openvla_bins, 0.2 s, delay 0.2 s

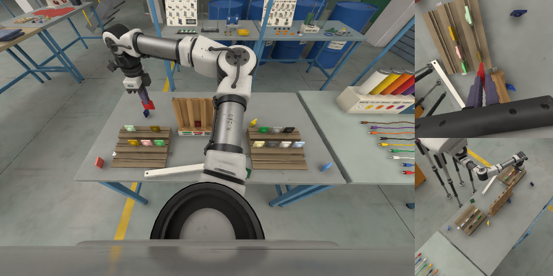R -263 -163 594, 0 58 81, 2 -81 58, 7. Base. Head 0 54. Camera 645, 0 -58 -81

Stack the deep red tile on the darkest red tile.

161 115 119 128 128 128 0 128 128 128 128 128
